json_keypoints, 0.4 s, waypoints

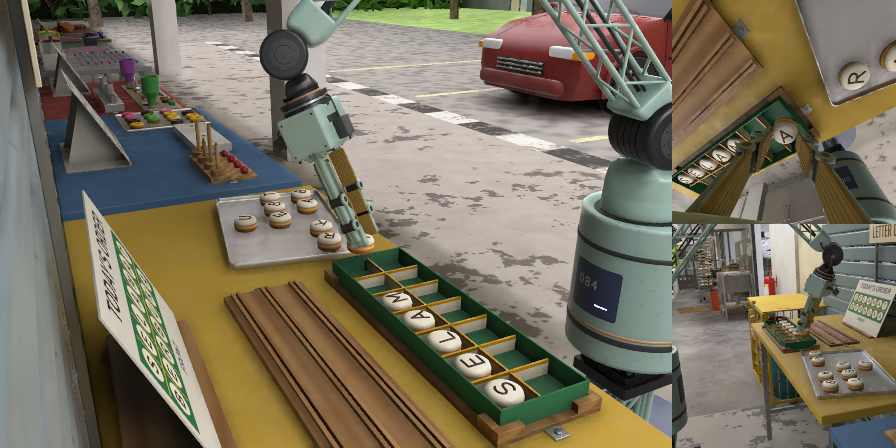R 699 -59 99, -30 29 -91, -71 -70 1, 48. Camera 1198 912 532, -39 -85 -36, -91 42 -1
{"arm": {"points": [735.4, -93.0, 208.5, 723.4, -34.9, 98.9, 675.3, -82.3, 99.8]}}

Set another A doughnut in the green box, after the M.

{"arm": {"points": [745.1, -15.6, 201.1, 733.3, 44.5, 92.5, 685.6, -2.9, 92.3]}}
